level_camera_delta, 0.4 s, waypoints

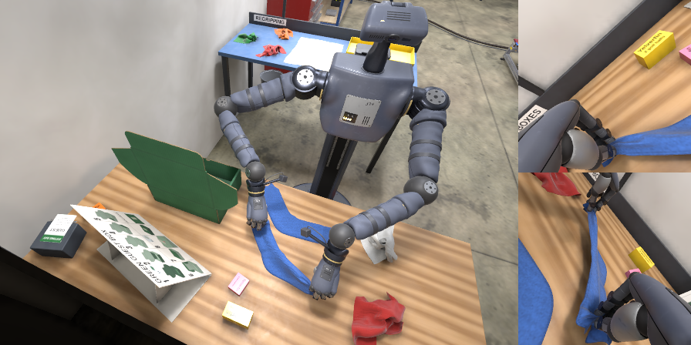R 29 897 496, 0 100 0, 10 0 -99, 0, tips 15 40 125, 21 52 126, 4 52 126, -12 47 122, -28 49 109. L 202 887 255, 0 100 -1, 42 1 91, 0, tips 16 -37 126, 22 -52 126, 5 -51 126, -12 -47 122, -28 -49 109. Base. Camera 962, 2 76 65, 100 -2 0

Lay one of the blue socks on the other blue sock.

R503462507500498500500t505539479i498476489m501490494r500501500l500500500 L506459517501497500500t505459478i497523489m500510494r500500500l500500500 B500500500
